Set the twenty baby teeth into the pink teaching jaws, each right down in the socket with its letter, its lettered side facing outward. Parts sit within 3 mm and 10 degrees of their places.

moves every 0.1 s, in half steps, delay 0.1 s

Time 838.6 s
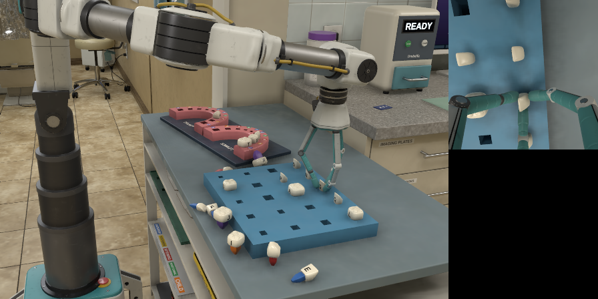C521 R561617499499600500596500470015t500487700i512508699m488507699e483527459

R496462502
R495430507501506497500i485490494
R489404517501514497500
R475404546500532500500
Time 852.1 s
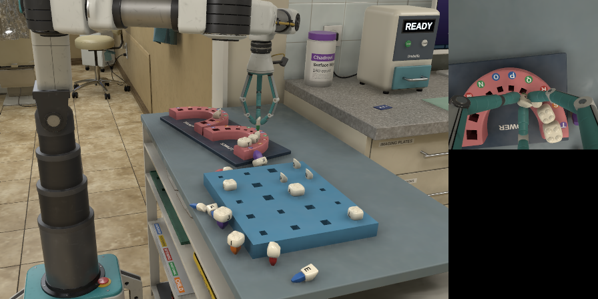C521 R528606584501600500495500400012t500489699i511507699m489507699e500521501

hold
hold
R498498501
hold
R500500500
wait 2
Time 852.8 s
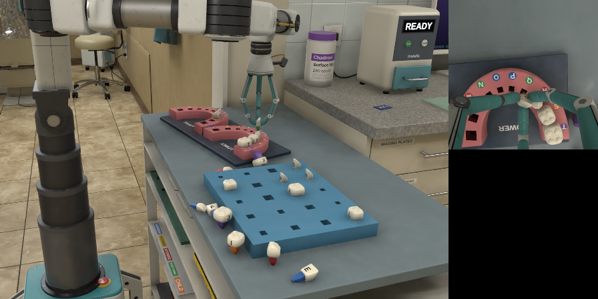C521 R528607584501600500495500400012t500489699i511507699m489507699e500521500

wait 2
R496510500m517492493
R494522501
R494532501
R495534503
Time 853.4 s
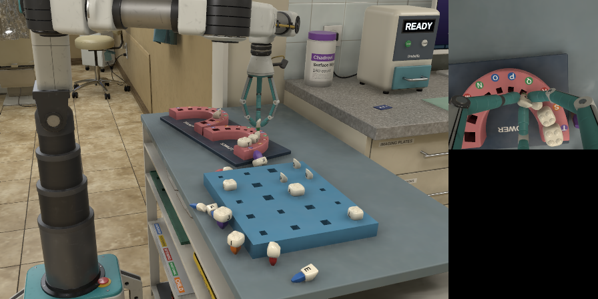C521 R528608584501600500495500400012t500489699i511507699m489507699e500522500

R496532502
R496530502
R498522501
hold
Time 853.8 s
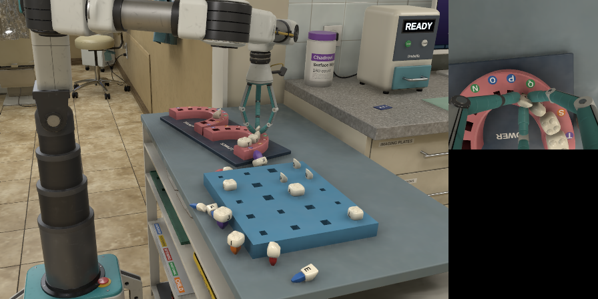C521 R527614584501600500495500400012t500489699i511507699m489507699e500525501

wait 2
Rt500505498i492496497m508496497
Rt500499500i500500501m500500501
Ri501500500m499500500
Rt500498500i501501500m499501500
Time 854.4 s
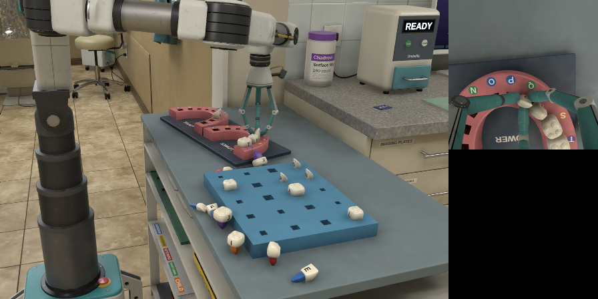C521 R527615584501600500495500400013t500488699i511507699m488507699e500526501

Rt500498500i502501499m499501499
Rt500497500i502502500m498502500
Rt500494500i505503500m494504500
Rt500493501m493504501
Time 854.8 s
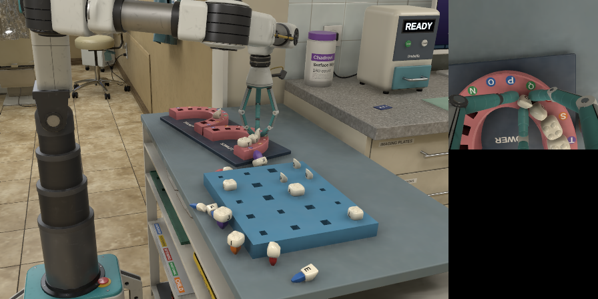C521 R527615584501600500495500400018t500486699i514508699m487508699e500526501

Rm493504501
Rm495502501
hold
hold
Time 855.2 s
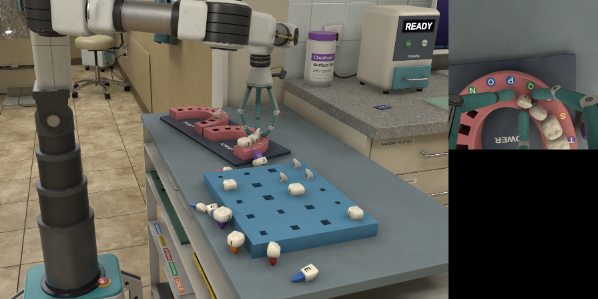C521 R527615584501600500495500400030t500480700i518511699m480512699e500526501

R496476502t500499500
R497454495498496501500
R504442466500480500500m501499500
R510448426500462500500m503499500
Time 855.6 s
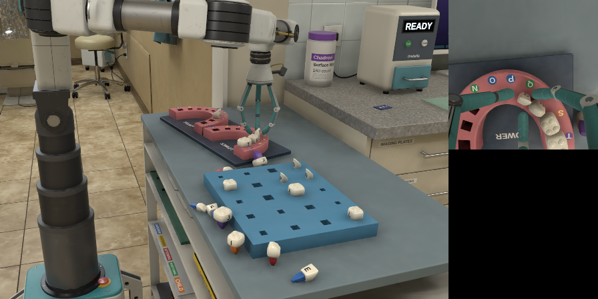C521 R528612584501600500496500400032t500479700i518511699m479512700e500525501

R518468386500442500500
R523482361499430503500m502499500
R523492349498422501500
R523496345498420501500
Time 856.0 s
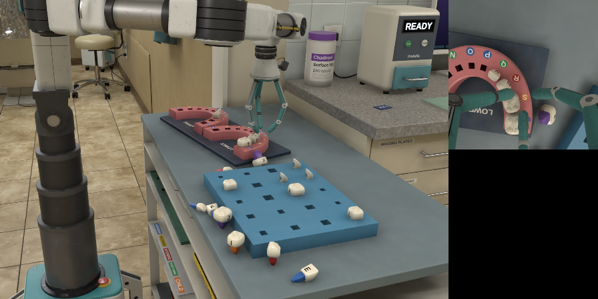C521 R530607567500600500527500404030t500479700i518511699m481511700e497522487

R522496343500418500500e447494381
R524498342498418501500
R524498342498418501500
R525498344498420501500
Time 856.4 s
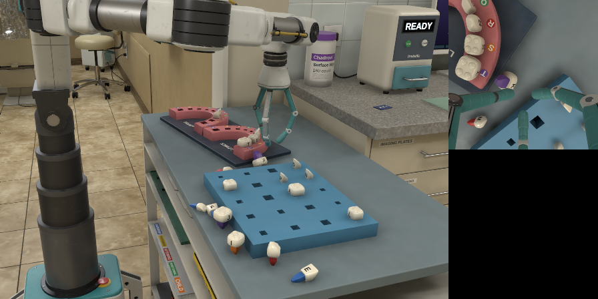C521 R534606541500600500565500424029t500479700i518511699m482511700e489521468

R522498352500422500500
R522496363500428500500
R516500391500442500500
R511504419497456499500
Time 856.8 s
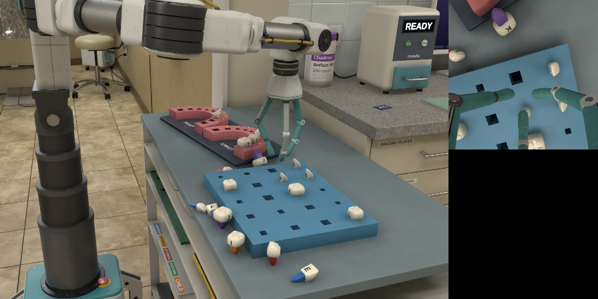C521 R537607518500600501590500457029t500479700i518511699m482511700e479521454

R507504453
hold
hold
R498498501500498500500
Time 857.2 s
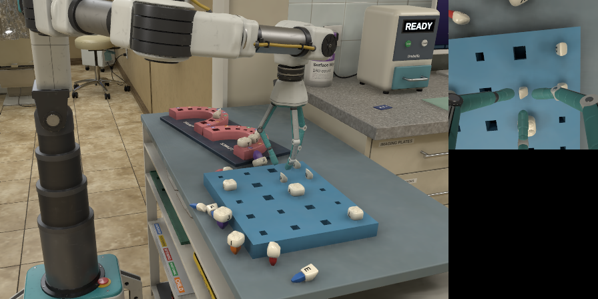C521 R539607509500600500596500471029t500479700i518511699m482511700e475522449

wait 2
R496496502
R496506502
R496524502500498500500
R496542502
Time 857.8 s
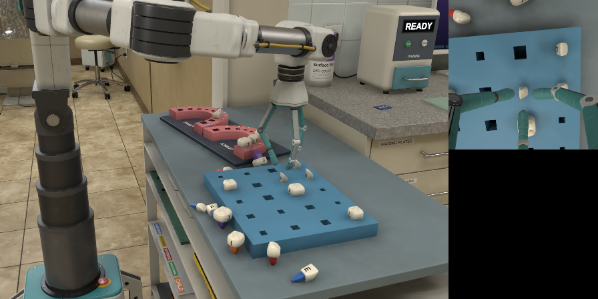C521 R539608510500600500596500472029t500479700i518511699m482511700e475522449

R497550504
R498544501t500506500i497498501m505497500
R498532501
Rt500506500i496498500m505497500
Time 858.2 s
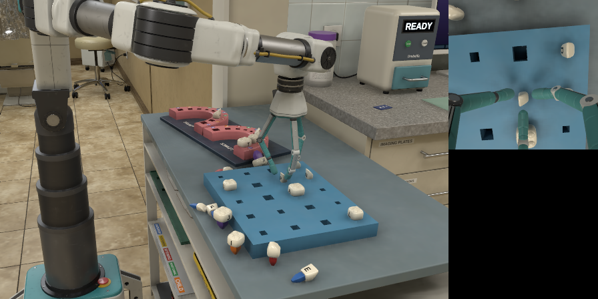C521 R539616510500600500596500473025t500482700i517510700m484509700e475525450

R496506502t500506500i495497500m505497500
Rt500505500i495497500m505497500
Rt500506500i496497500m505497500
Rt500503499i497498499m503498499
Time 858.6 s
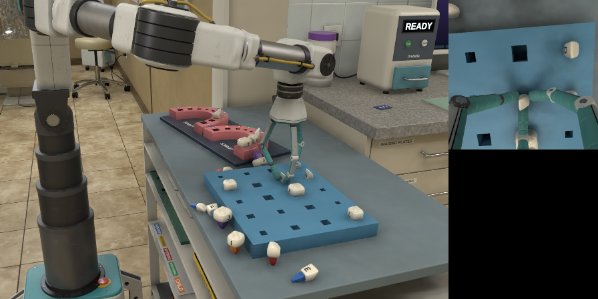C521 R539617510500600500596500473014t500487700i513508700m488507700e475525450

Rt500507497i491495496m509495496
R498494501t500512495i485491493m515492493
R498474501t500513495i484490493m516491493
R497446504500502500500e497480495
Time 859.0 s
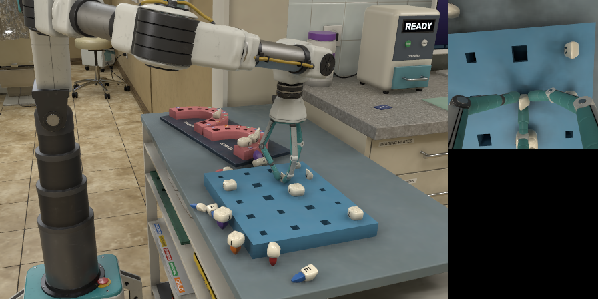C521 R539617510500600500596500473012t500489699i512507700m490506700e475525450

R495414512500512500500
R493398524500526500500i484490493
R488412550500552500500t500508497i489493495m510494496
R484440572500578500500
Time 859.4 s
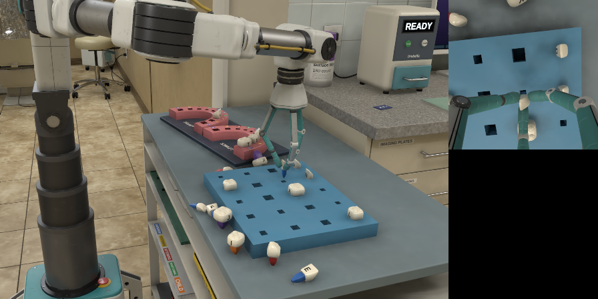C521 R538605512500600500594500465011t500489699i511507699m490506699e476520450

R482468589500596500500
R481486596498604501500
R480494597500606500500t500509497i487492495m512493495e540496553
R479496595500606500500t500511496i486491494m514493494e539494556
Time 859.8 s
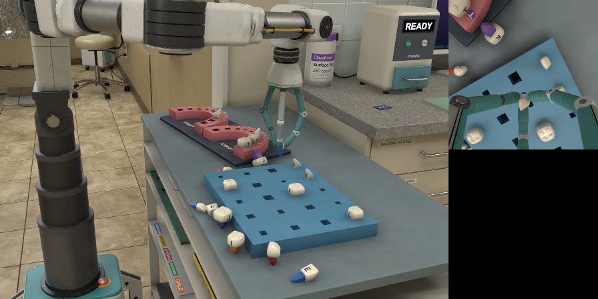C521 R537600523500600500571500429011t500489699i512507699m490506699e480519455

R479496595500606500500t500512496i484490494m515492494e537492555
R479496595502608499500
R480498597502608499500i484490493
R480498597502608499500
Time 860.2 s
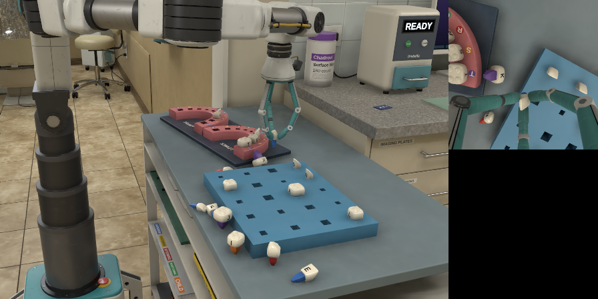C521 R534600538500600500520500402011t500489699i512507699m490506699e487518464

R480498597500608500500
R479498595500608500500
R479498595500608500500
R480498595502608499500
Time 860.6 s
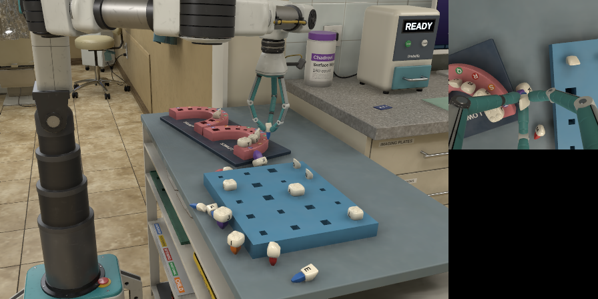C521 R532600553500600500462500407011t500489699i512507699m490506699e492518474

R481498596502608499500e525498573
R480498597502608499500e524494578
R480498597500608500500
R479498595500606500500
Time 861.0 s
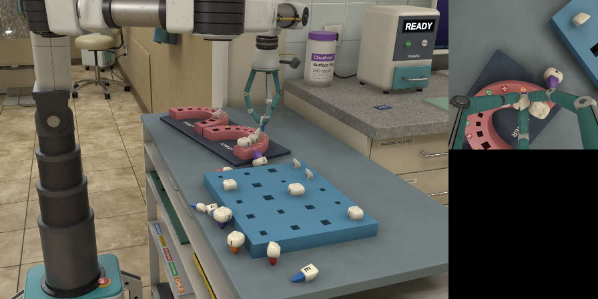C521 R529600570500600500413500450011t500489699i512507699m490506699e498517489

R480504595500606500500
R480512590502600499500
R485530569502580499500
R489542547502554499500
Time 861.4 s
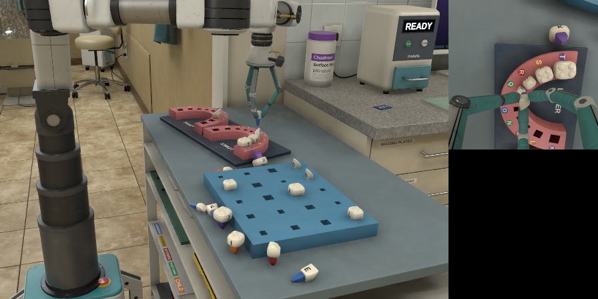C521 R527600584500600500400500498011t500489699i512507699m490506699e500518499

R493536522t500509497i486491495m513493495
R496520509500512500500t500507498i489492496m510494496
hold
R496500502
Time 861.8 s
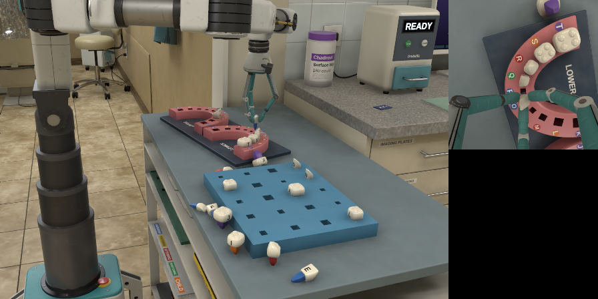C521 R526606589500600501402500521011t500489699i512507699m490506699e501521504

hold
hold
R499510503
R500522504
R500532504498500501500
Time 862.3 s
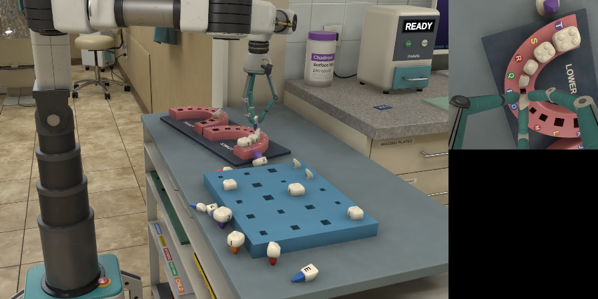C521 R526607589500600500402500522012t500489699i512507699m490506699e501521505

R500534504
R497532504
R496530502
R496522500
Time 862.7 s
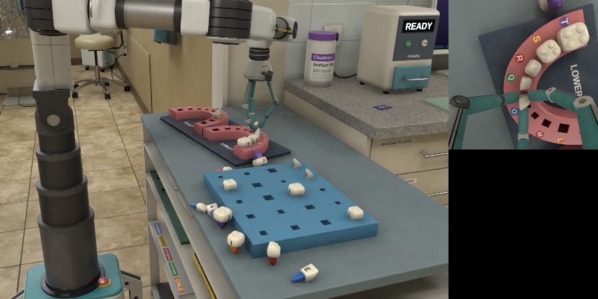C521 R527612590500600500402500522012t500489699i512507699m490506699e501524506

hold
hold
R498500501
hold
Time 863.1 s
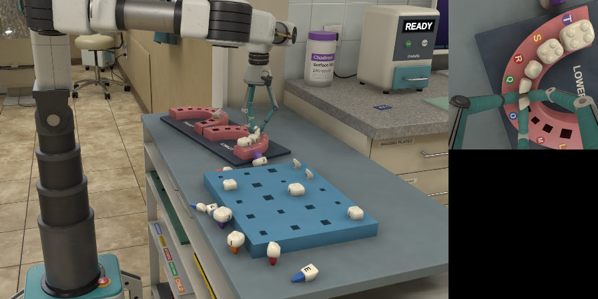C521 R526615590500600500402500522012t500489699i512507699m490506699e501525507

Rt501509497i487493495m511494496
Rt500504499i493496498m505497498
Rt500499500i500499500m500499500
Ri501500500m499500500
Rt500498500i502501500m499501500
Rt500498500i502501500m498501500
Rt500497500i502501500m498502500
Rt500494500i506504500m494504500
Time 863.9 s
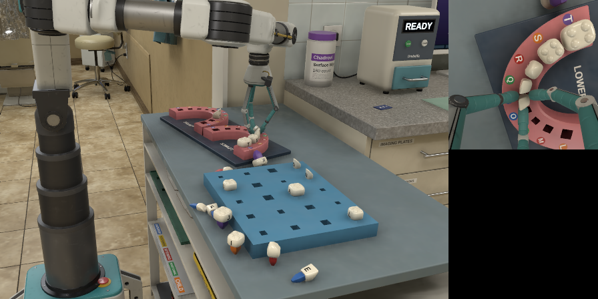C521 R526615590500600500402500522017t500486699i514508699m488507699e501526507

Ri506504500
Rt500496500
Ri501501500
hold
hold
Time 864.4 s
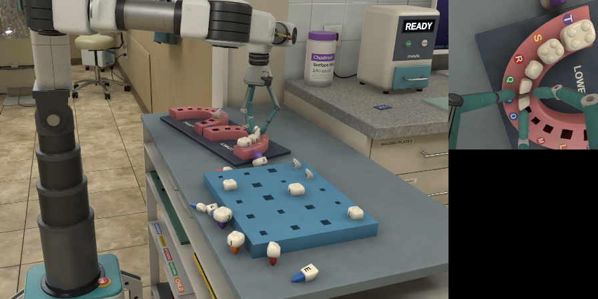C521 R526615590500600500402500522029t500479699i520511699m483510699e501526507

R497474499
R496452493499502498500i499499500
R492444456501512497500i498499500
R487454412503526496500t500497500i501501500m496502500
R484474368503538496500t500493500i505503500m493504500e475480366
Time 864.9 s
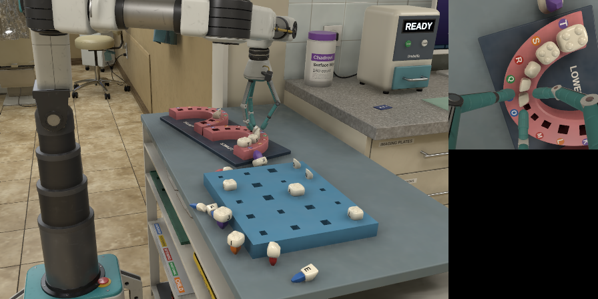C521 R526610588500600500403500523029t500479699i519511699m483510699e501523504

R483486346503544496500m494503500e462484345
R480494336503546496500i504502500e450490343
R477498335503546496500e437496341
R477496335503546496500e426500345
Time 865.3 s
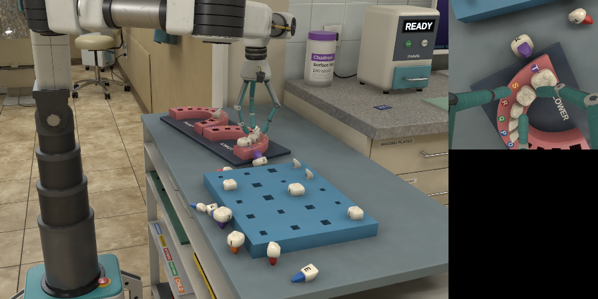C521 R524607566503600501410502544042t500473699i523514699m476514699e495520482

R477496335504548498500e412498345
R479496334504548498500
R478498332505548497500
R478498332505548497500
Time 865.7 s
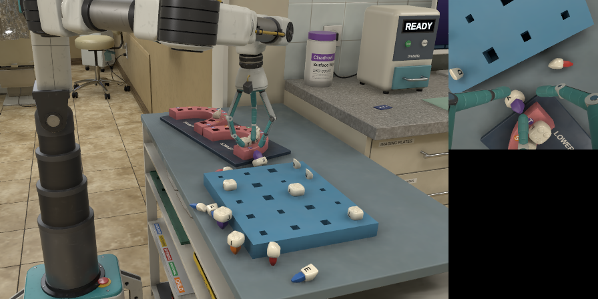C521 R520607537506600503427502568042t500472699i524514699m476514699e478520452

R479498334505548497500
R479498334505546497500
R479498334505546497500
R478496332505546497500
